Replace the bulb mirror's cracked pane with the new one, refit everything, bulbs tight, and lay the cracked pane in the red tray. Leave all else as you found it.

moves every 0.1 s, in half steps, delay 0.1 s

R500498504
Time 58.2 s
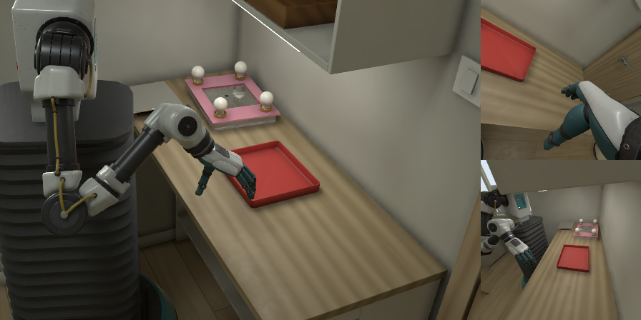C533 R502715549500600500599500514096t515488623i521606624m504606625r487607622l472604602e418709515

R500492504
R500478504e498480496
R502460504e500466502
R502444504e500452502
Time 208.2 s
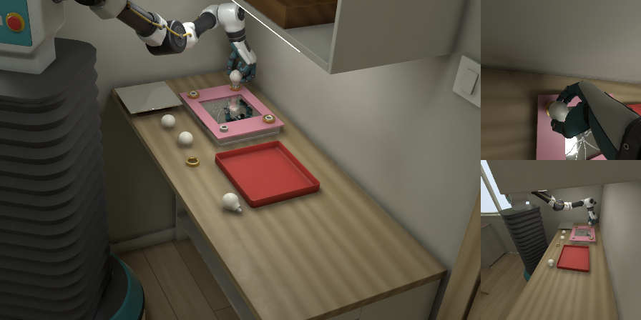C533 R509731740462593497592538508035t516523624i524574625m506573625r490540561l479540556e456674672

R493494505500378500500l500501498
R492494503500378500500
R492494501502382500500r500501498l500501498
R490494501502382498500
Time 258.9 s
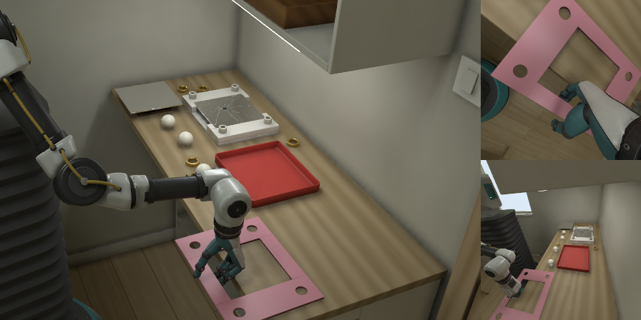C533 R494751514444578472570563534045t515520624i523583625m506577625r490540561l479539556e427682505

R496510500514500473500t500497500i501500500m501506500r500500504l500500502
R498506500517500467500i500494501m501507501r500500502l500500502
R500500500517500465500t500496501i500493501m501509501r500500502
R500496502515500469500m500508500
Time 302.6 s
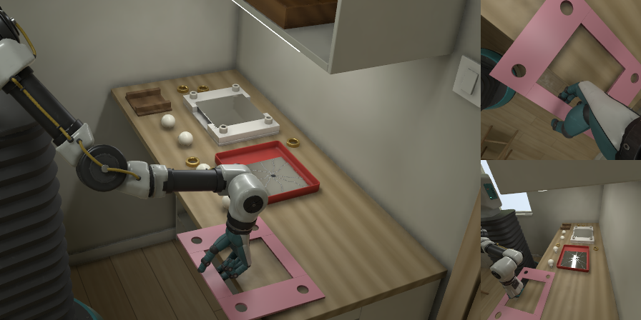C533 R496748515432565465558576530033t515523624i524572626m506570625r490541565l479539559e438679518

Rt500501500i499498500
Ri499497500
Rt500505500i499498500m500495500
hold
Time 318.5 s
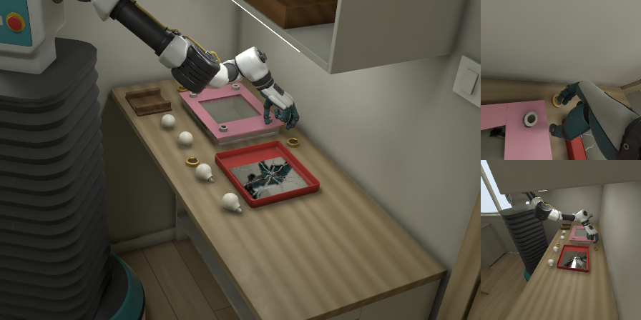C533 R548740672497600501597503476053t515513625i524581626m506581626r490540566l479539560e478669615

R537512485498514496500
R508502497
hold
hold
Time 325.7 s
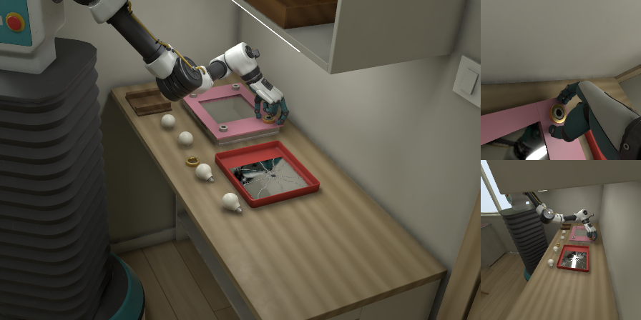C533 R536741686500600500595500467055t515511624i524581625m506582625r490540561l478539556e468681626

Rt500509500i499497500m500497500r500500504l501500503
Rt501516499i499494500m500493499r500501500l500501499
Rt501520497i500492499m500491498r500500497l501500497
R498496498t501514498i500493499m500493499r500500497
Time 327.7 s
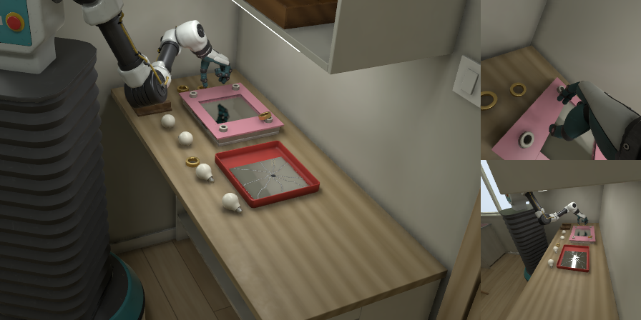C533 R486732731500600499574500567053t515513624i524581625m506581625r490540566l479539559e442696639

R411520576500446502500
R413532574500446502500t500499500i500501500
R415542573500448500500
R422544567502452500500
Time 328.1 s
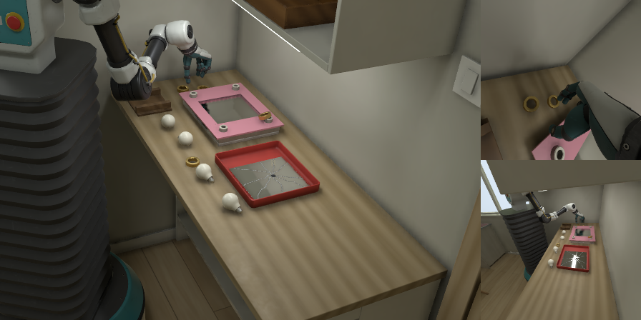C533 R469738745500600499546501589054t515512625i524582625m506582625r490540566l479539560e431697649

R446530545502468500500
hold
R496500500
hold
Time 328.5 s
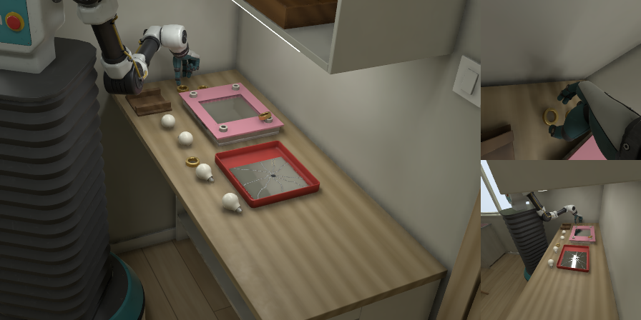C533 R462742751500600499533500595055t515512625i524582625m506582625r490540566l479539560e427697653

hold
hold
hold
R498496498
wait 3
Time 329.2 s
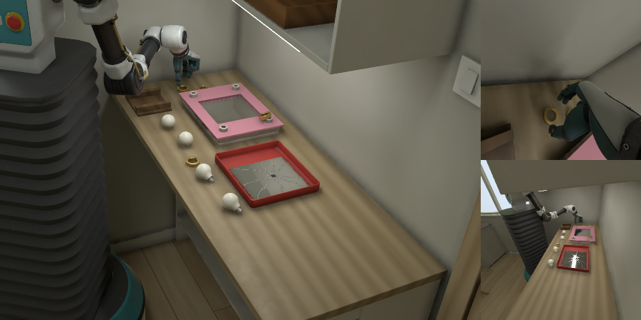C533 R462742751500600500533500594055t515512625i524582625m506582625r490540566l479539560e427697653

R498514498
R498532498
R498544498
R498538500
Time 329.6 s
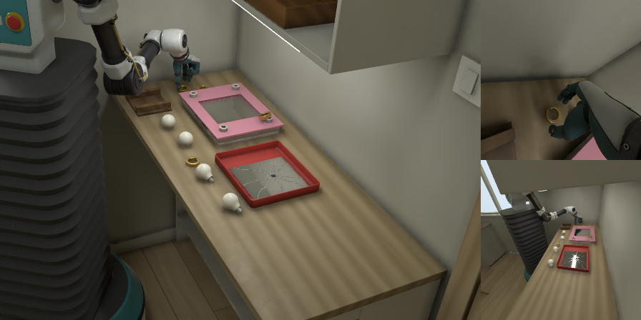C533 R463748750500600499533501594055t515512625i524582625m506582625r490540566l479539560e427697653

R498524500
hold
hold
Rt500506500i500494500m500494500
Rt500512500i500488500m500488500
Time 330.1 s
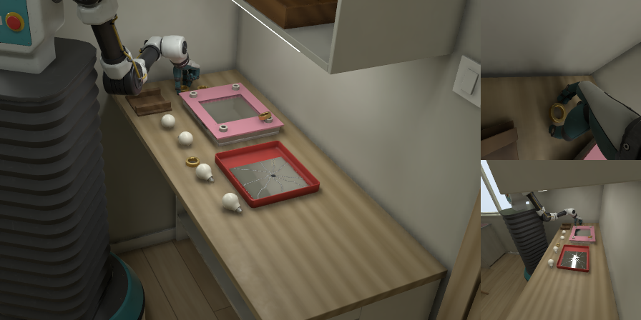C533 R462751751500600500533500594055t515512625i524582625m506582625r490540566l479539560e427697653

Rt500512500i500488500m500488500
R498498498t500511500i500489500m500490500
Rt500504499i500499499m500499499r500500499
Rt501511497i499497499m500497498r500500497l500500498
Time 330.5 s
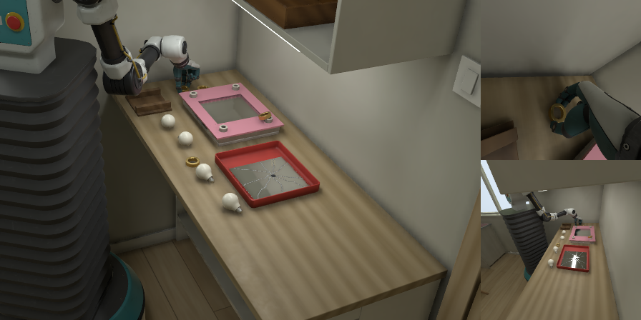C533 R462751751500600500533500594036t515520625i524571626m506571626r490540566l479539560e427697653

R498496498t502517495i499495498m500494497
R498486500i499493499r500500497l501500497
R498472500t501516496i499490498m500491497r500500497
R498456500t501515497l501501497
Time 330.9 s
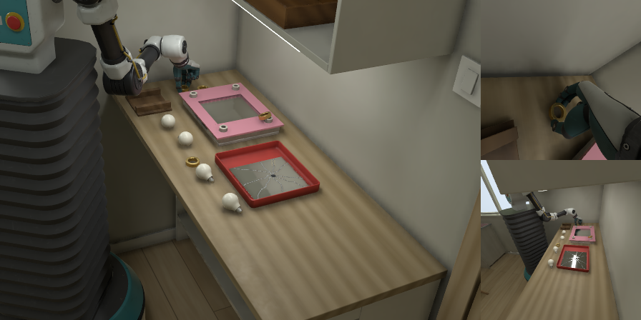C533 R462749750500600500533500594034t516523624i524572625m506572625r491540562l480539557e427697653

R498450500m500491498r500500497
R498462500l500500498
R498480500t501516496i499492498r499500497l500500498
hold
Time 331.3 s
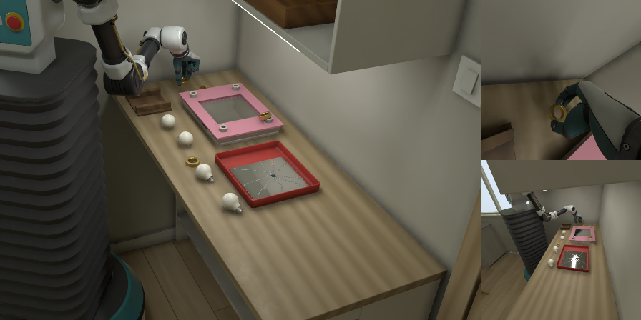C533 R462743750500600500533500594034t515522624i524571625m506571625r491540559l479539554e427697653

hold
Rr500501498l500501498
R506490480
R519476447
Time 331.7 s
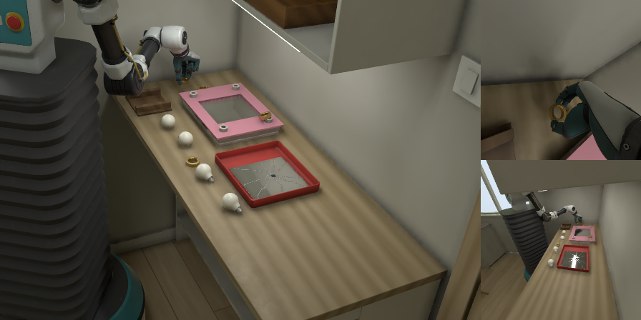C533 R463742750500600500533500594034t515522624i524571625m507571625r490541557l479540552e428697652

R532466417
R537462403r500502499l500501499
R537464405
R534466409
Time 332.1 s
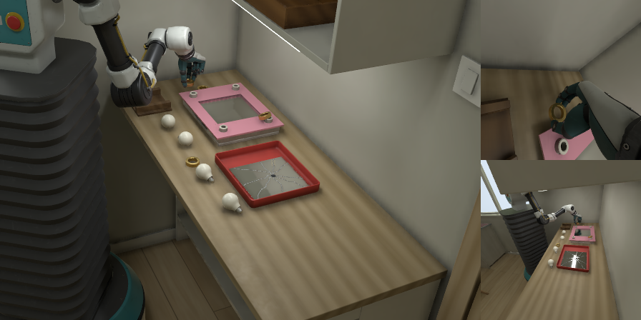C533 R470736733500600500533500594034t515522624i524571625m507571625r490542556l478541551e438698634

R527480426
R514504451
R506516476
R501512494
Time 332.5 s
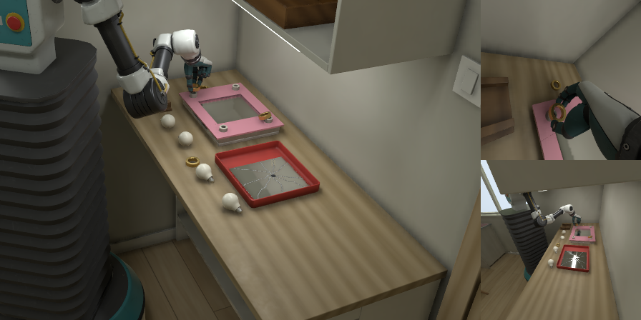C533 R474736722500600500533500594034t515522624i524571625m507571625r490543556l478542551e446695622

hold
hold
hold
hold
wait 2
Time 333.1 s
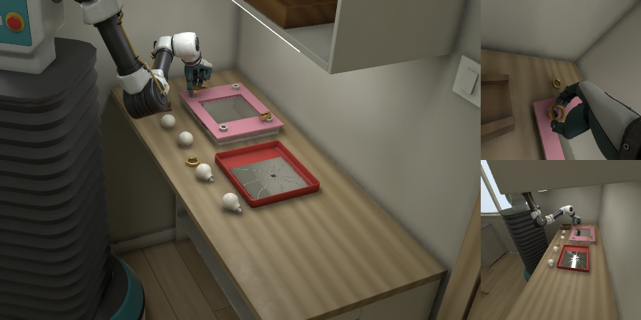C533 R474736722500600500533500594034t515522624i524571625m507571625r490543556l478542551e446695622

R498498502
hold
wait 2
R498504502
R496512502502498500500
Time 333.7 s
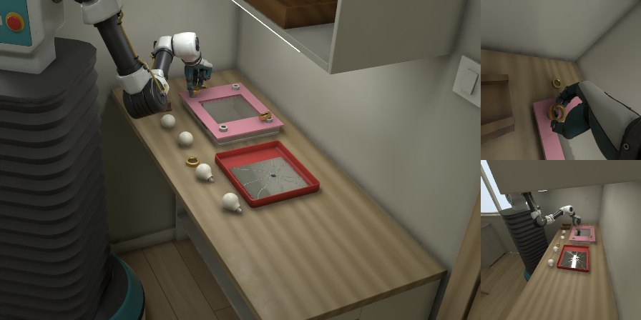C533 R474737722500600500533500594034t515522624i524571625m507571625r490543556l478542551e446695622

R496516502
R496514500
R498508500
hold
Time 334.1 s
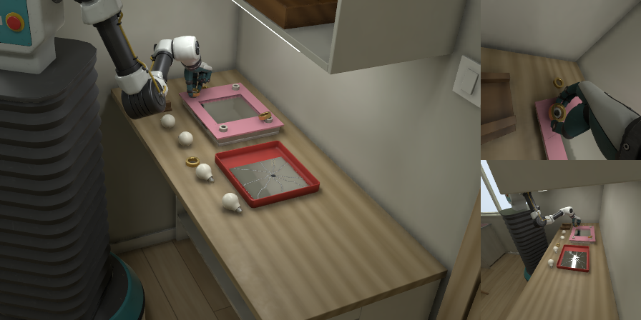C533 R474740722500600501532500595034t515522624i524571625m507571625r490543556l478542551e445696622

hold
hold
R498502500
R498506500t500512498i499494499m500493498
Rt500504500i500498500m500498500
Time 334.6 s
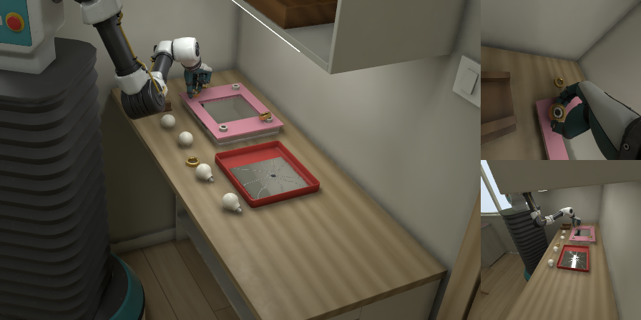C533 R474741722500600501532500595034t515522624i524571625m507571625r490543556l478542551e445696622

R498500502t500499500i500501500m500501500
Rt500497500i500503500m500503500
Rt500495500i500505500m500505500
Rt500494500i500507500m500507500r500500503l500499503
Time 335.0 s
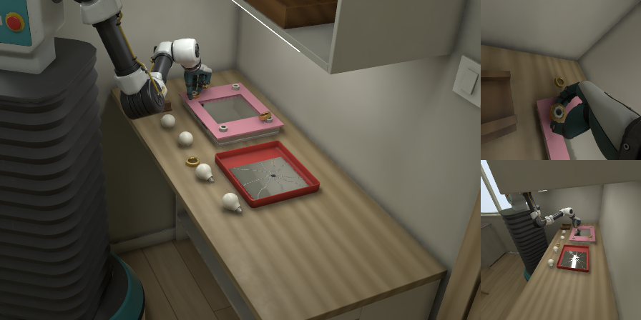C533 R474741722500600501532500595039t515519624i524573625m507573625r490543556l478542551e444696622

Rt500494500i499504500m500507500r500499504
Rt500495500m500506500r500498507l501498506
Rr500499504l500499503
Rt500498500r499500504
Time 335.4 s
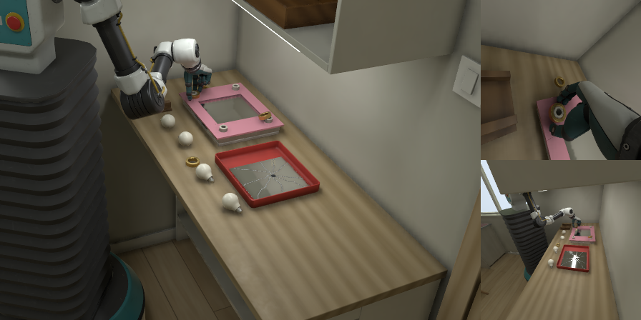C533 R474741722500600501532500595051t515513624i524578625m507580625r490541561l479540555e444696622

Rr500500502l500500502
Rm500502500r500499504l501499504
Rt500506500i500498500m500498500r500499502l501500503
Rt501511499i500495499m500495499r500500499l501500499
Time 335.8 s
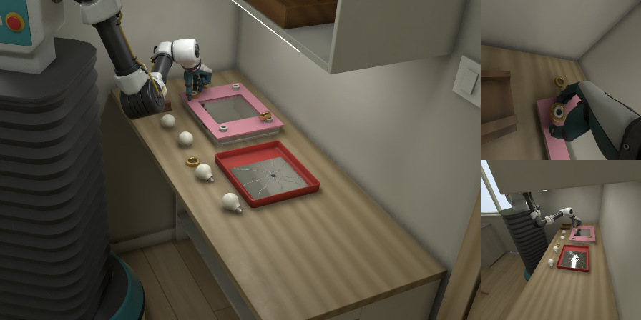C533 R474741722500600501532499595052t515513624i523578625m507582625r490540566l479539559e444696622

R498488500t501516498i500493499m500492499r500500497
R498468500i500496499r500500497
R501454508500502500500t500506499i500498500
R504452520500504500500t500499500i500501500m500501500r500500501l500500501
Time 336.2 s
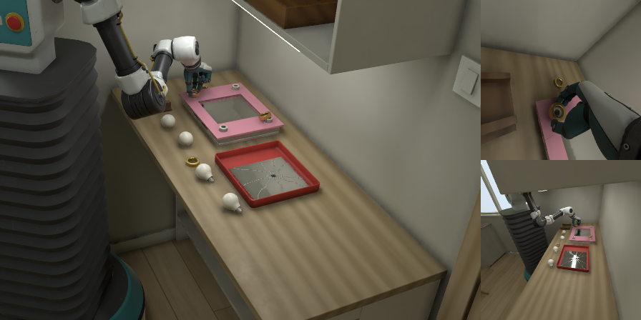C533 R474737722500600501532499595037t516523623i524575625m507575624r490540563l479539557e446695622

R508472543500508500500t499492501i500504501m500504501r500500502l500500502
R512498567498512500500t499491501i500505501m500505501
R516522586498514500500t500491501i500505501r500500502l500500502
R518530592500514498500i500503500
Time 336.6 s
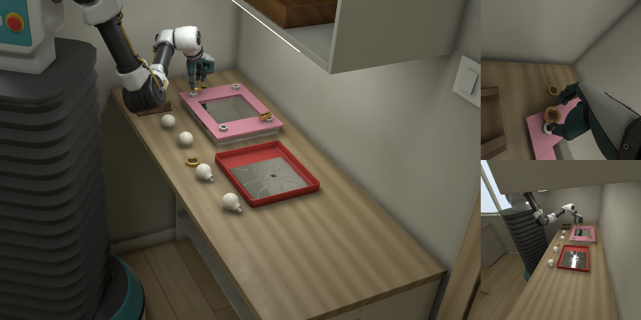C533 R476735734499600500539500592050t515515624i524579626m507580625r490540565l479539559e443696636

R520532592500516498500t500497500i500502500m500502500
R520530592500516498500
R515522574500512500500i500501500
R506512541
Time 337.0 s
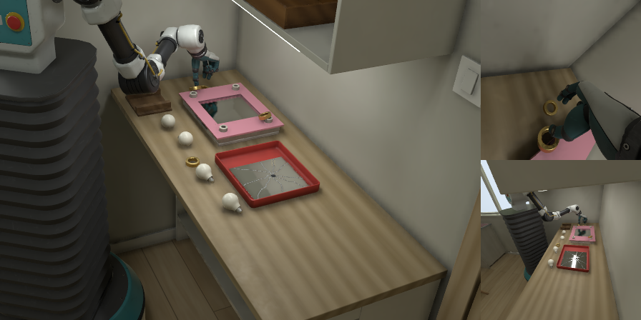C533 R480742751499600499547501588054t515512624i524581626m507582625r490540566l479539559e437693656

hold
R498496498
hold
hold
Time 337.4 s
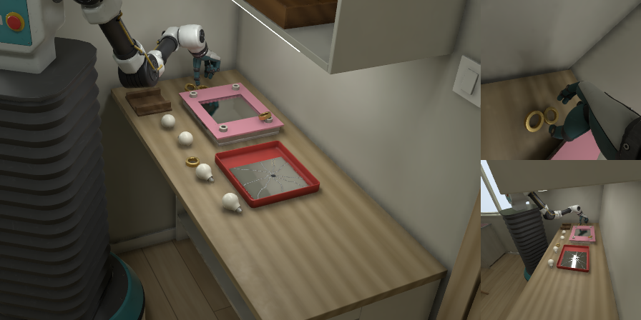C533 R480742752499600500548501588054t515512624i524582626m507582625r490540566l479539559e437693658

R498514500500502498500
R498532498
R498544498
R498540498
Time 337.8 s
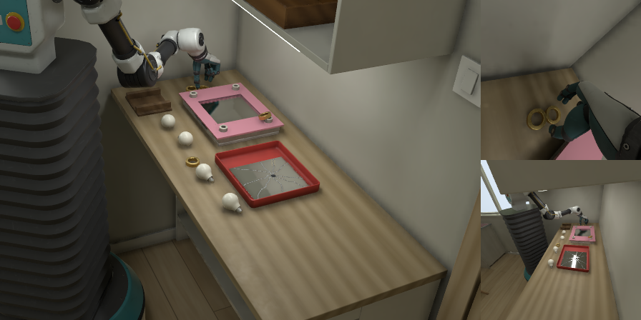C533 R480748752500600499549500587054t515512624i524582626m507582625r490540566l479539559e436693658

R498524498
hold
hold
Rt500506500i500494500m500494500
Rt500512500i500488500m500488500
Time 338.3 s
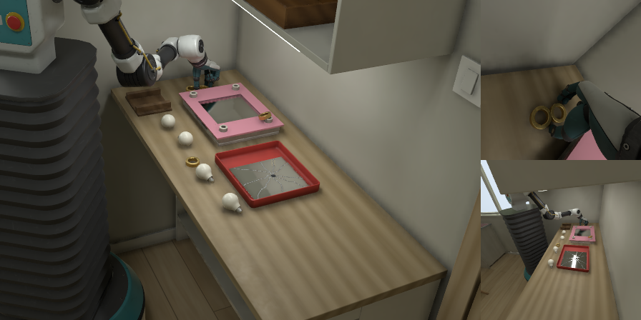C533 R480751752500600500549500587054t515512624i524582626m507582625r490540566l479539559e436693659

Rt500512500i500488500m500488500
Rt500511500i500489500m500489500
Rt500503499i499498499m500499499
Rt501510498i499497499m499497498r500500498l500500498
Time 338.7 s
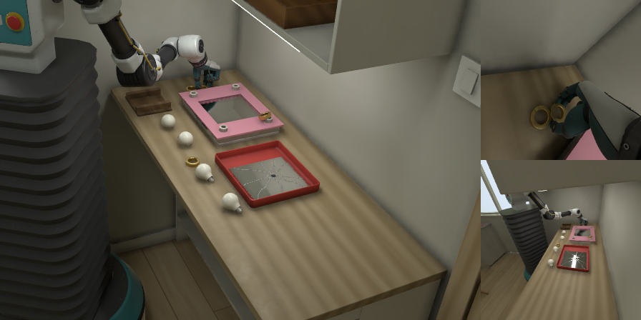C533 R481751752500600500549500587036t515520625i524571626m507571626r490540566l479539559e436693659

Rt502517496i499494498m499495497r500500497l501500497
hold
R498496500t501517496i499490498m500491498r500500497l501501497
R498486500r500500497
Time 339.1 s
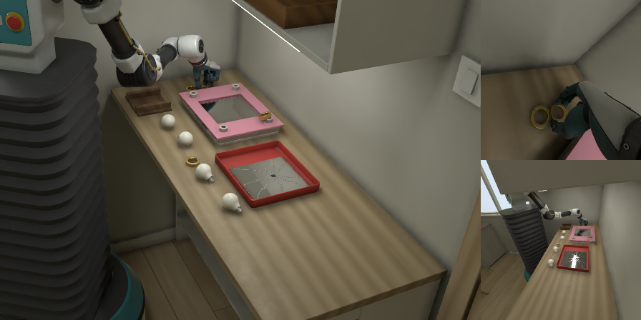C533 R481751752500600500549500587035t515522624i524572625m506572625r490540563l479539557e436693659

R498472500l500500498
R498456500r500500497l500500498
R498448500
R498460498t501517496r500501497l500501498
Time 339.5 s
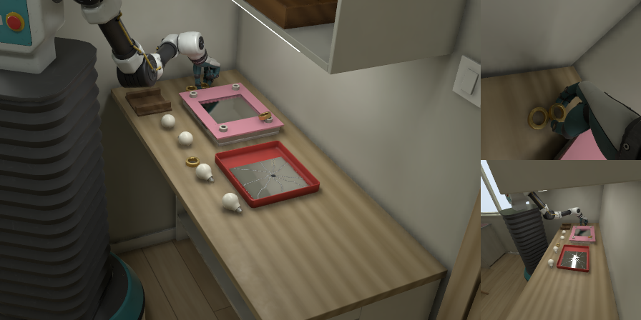C533 R481746752500600500549500587034t515522624i524571625m506571625r490540560l479540554e437693658

hold
hold
R498496500r499501499l500501499
hold
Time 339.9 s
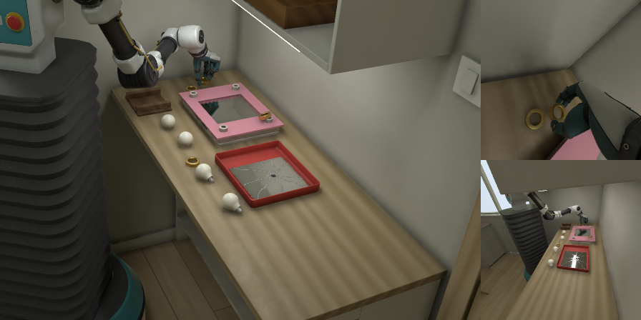C533 R481743752500600500549500587034t515522624i524571625m506571625r490542557l478542552e437693657

hold
Rr500501499l500501499
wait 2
R532482483
R569468468
R596458457
R595460454502500500500
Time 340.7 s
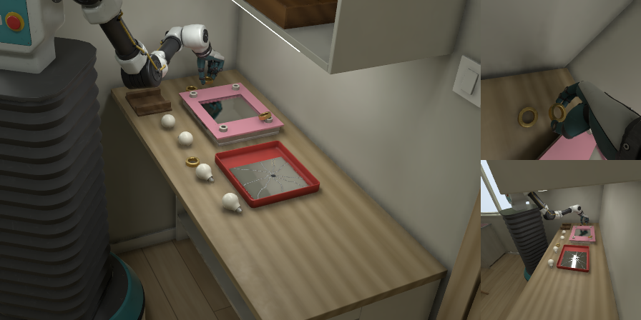C533 R489739749500600500549500587034t515522624i524571625m506571625r490542556l478542551e446691654

R590464456
R582470461
R561490471
R536510481
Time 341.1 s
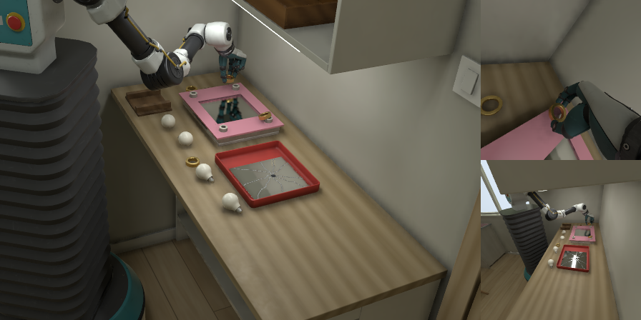C533 R506734741500600501549499587034t515522624i524571625m506571625r490542556l478542551e458686648

R513516491
hold
hold
hold
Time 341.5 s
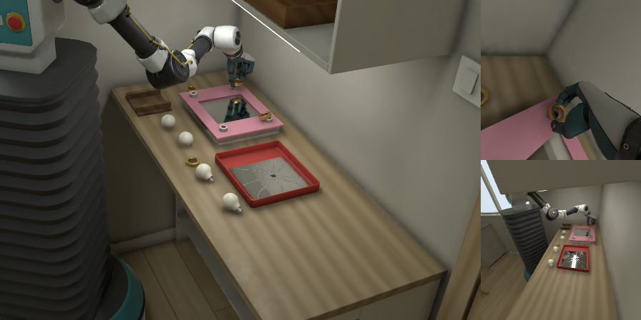C533 R510736740500600501549499587034t515522624i524571625m506571625r490542556l478542551e458686648

R498504500
R498512500
R498516500
R498512500
